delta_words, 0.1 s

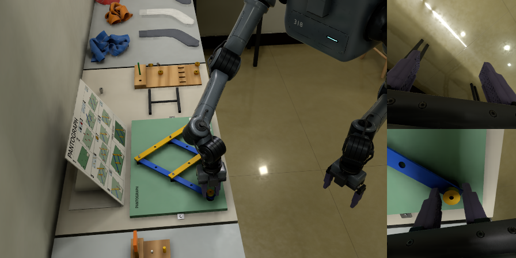R 54 1170 956, -1 100 0, 99 1 17, 35. L 474 1092 882, 0 100 0, 65 0 -76, 94. Base. Camera 1220, 0 67 74, 100 0 0

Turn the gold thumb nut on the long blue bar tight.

R near 1 ccw 27 tipright 1 L right 0
